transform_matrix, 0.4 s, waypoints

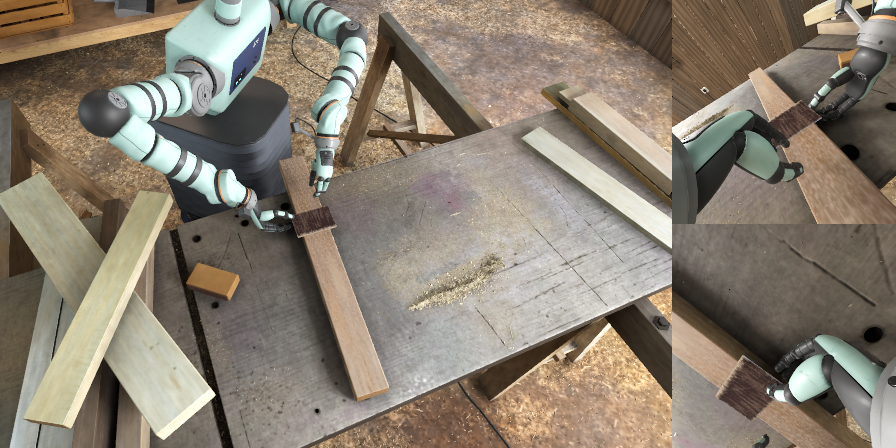R 447 -370 38, 84 48 -26, -20 -16 -97, 18, tips 13 23 104, 17 55 106, 3 54 105. L 472 -265 66, -28 -19 -94, -64 77 3, 15, tips 13 -20 104, 13 -59 106, 5 -36 62. Camera 828 -969 1002, -22 54 -81, 92 39 0
right matrix: 0.504 -0.200 0.840 0.447 -0.863 -0.165 0.478 -0.370 0.043 -0.966 -0.256 0.038; gripper: 0.018; thumb: 0.013 0.023 0.104; index: 0.017 0.055 0.106; middle: 0.003 0.054 0.105
left matrix: -0.718 -0.638 -0.277 0.472 -0.609 0.769 -0.195 -0.265 0.337 0.028 -0.941 0.066; gripper: 0.015; thumb: 0.013 -0.020 0.104; index: 0.013 -0.059 0.106; middle: 0.005 -0.036 0.062

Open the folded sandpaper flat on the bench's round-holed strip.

right matrix: 0.504 -0.199 0.840 0.457 -0.862 -0.164 0.479 -0.364 0.043 -0.966 -0.254 0.038; gripper: 0.019; thumb: 0.013 0.024 0.105; middle: 0.003 0.055 0.105
left matrix: -0.718 -0.638 -0.277 0.472 -0.608 0.769 -0.195 -0.265 0.338 0.028 -0.941 0.066; thumb: 0.013 -0.020 0.105; index: 0.013 -0.059 0.105; middle: 0.005 -0.037 0.063
